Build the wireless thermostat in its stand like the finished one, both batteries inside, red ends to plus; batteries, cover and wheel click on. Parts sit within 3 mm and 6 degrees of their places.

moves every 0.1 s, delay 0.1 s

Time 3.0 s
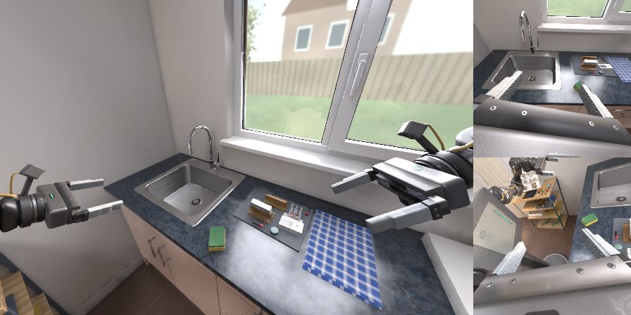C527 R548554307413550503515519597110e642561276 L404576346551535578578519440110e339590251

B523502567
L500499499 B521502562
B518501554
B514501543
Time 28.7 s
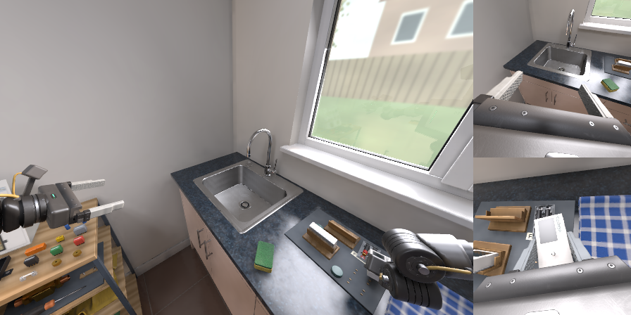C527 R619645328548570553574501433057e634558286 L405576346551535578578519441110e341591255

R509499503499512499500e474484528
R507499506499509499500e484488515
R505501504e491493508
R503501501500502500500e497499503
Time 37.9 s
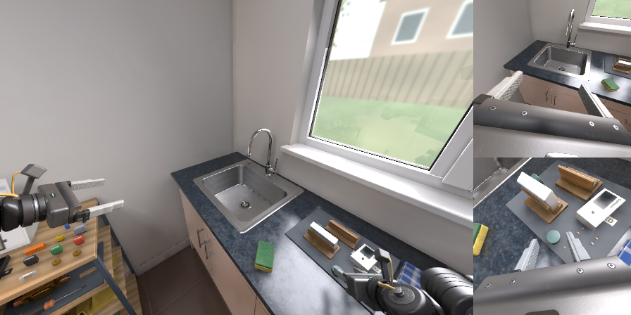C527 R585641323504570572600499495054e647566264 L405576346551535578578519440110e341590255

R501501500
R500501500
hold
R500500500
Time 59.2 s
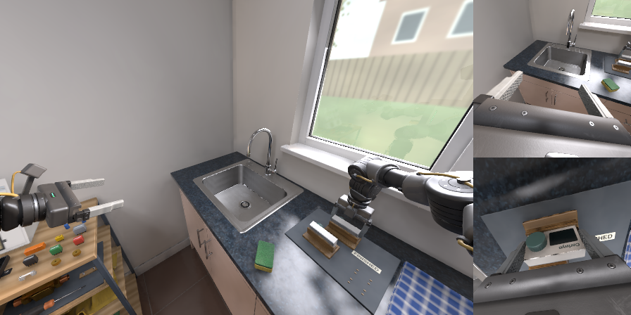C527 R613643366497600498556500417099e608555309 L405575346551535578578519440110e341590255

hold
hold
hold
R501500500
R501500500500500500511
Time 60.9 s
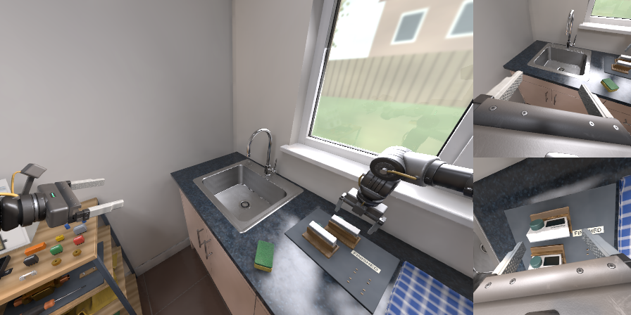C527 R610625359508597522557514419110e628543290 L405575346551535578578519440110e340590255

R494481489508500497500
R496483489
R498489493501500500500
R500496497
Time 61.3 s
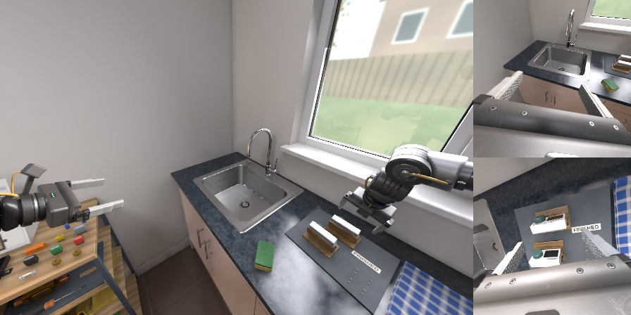C527 R609618355510595530557519420110e633541284 L405575346551535578578519440110e340590255

hold
hold
hold
hold
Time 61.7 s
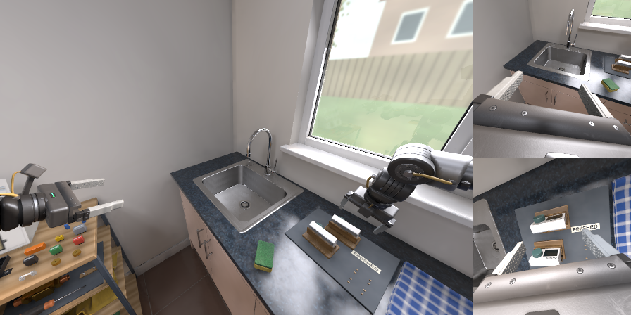C527 R609617354510595530557519420110e633541284 L405575346551535578578519440110e340590255

R499500500
hold
hold
hold
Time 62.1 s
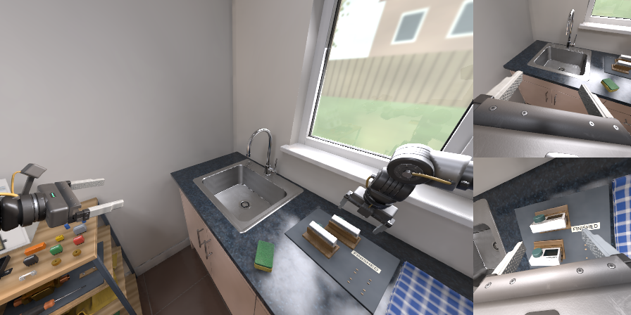C527 R608618355510595530557519420110e633541284 L405575346551535578578519440110e340590255

hold
hold
hold
hold
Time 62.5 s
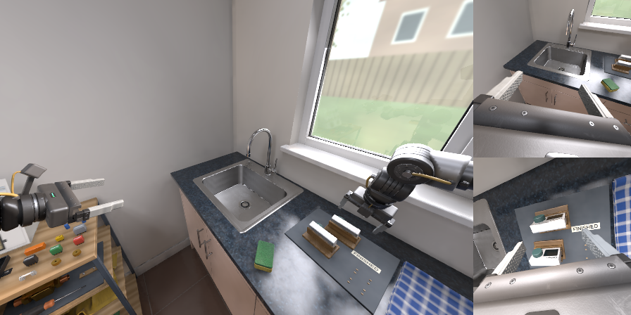C527 R608618355510595530557519420110e633541284 L405575346551535578578519440110e340590255

done
